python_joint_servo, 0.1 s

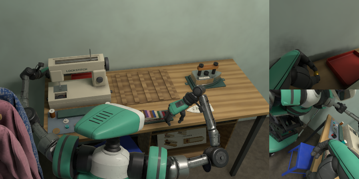R joints 93 66 -25 106 131 -115 -51, 442 -277 885, -1 0 -100, -33 95 0, 40, tips 15 19 124, 23 75 126, 6 74 126, -10 40 66, -21 39 60. L joints 124 60 -87 41 133 -62 -2, 751 464 822, 16 -69 -70, -98 -18 -3, 2, tips 15 -36 124, 16 -60 126, 7 -44 69, -10 -41 61, -22 -40 56. Torso joints 20. Base. Camera -552 -157 1986, 74 7 -67, 13 -99 4
right.servo_j([1.628, 1.149, -0.436, 1.849, 2.282, -2.009, -0.897])
right.gripper.move(0.040)
right.move_thumb(0.015, 0.019, 0.124)
right.move_index(0.023, 0.075, 0.126)
right.move_middle(0.006, 0.074, 0.126)
right.move_ring(-0.010, 0.040, 0.066)
right.move_little(-0.021, 0.039, 0.060)
left.servo_j([2.164, 1.041, -1.515, 0.717, 2.324, -1.086, -0.040])
left.gripper.move(0.002)
left.move_thumb(0.015, -0.036, 0.124)
left.move_index(0.016, -0.060, 0.126)
left.move_middle(0.007, -0.044, 0.069)
left.move_ring(-0.010, -0.041, 0.061)
left.move_little(-0.022, -0.040, 0.056)
torso.move(0.020)
base.move(0.000, 0.000, 0.000)

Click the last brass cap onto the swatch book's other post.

left.servo_j([2.246, 1.054, -1.533, 0.730, 2.233, -1.131, 0.027])
left.gripper.move(0.000)
left.move_thumb(0.015, -0.042, 0.123)
left.move_index(0.017, -0.054, 0.125)
left.move_middle(0.006, -0.044, 0.069)
left.move_little(-0.021, -0.040, 0.056)
